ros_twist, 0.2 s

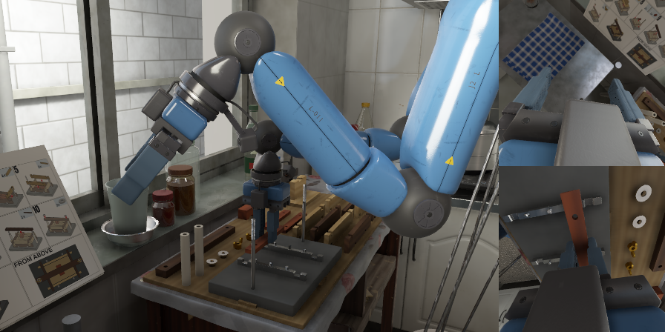R 474 29 94, 0 0 -100, 100 -5 0, 21. L 475 465 335, 55 34 -76, 53 -85 0, 94. Base. Camera 97 915 496, 42 -88 -24, -90 -43 1

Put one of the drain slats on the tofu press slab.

right_twist: {linear: {x: -0.007, y: 0.020, z: -0.060}, angular: {x: 0.00, y: 0.00, z: 0.00}}
right_gripper: {position: 0.000}
left_twist: {linear: {x: 0.000, y: 0.000, z: 0.000}, angular: {x: 0.00, y: 0.00, z: 0.00}}
left_gripper: {position: 0.094}
cmd_vel: {linear: {x: 0.000, y: 0.000}, angular: {z: 0.00}}
